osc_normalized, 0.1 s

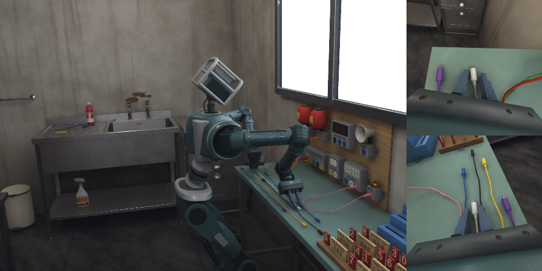R 348 -317 18, 2 -78 -63, -100 -2 -1, 20. L 350 302 16, 20 74 -65, 96 -27 -1, 27. Base. Camera -369 -1802 717, 19 96 -22, 98 -20 -4

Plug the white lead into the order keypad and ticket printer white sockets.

[0.000, 0.000, 0.000, 0.000, 0.000, 0.000, 1.00, 0.000, 0.000, 0.000, 0.000, 0.000, 0.000, 1.00, 0.000, 0.000, 0.000]
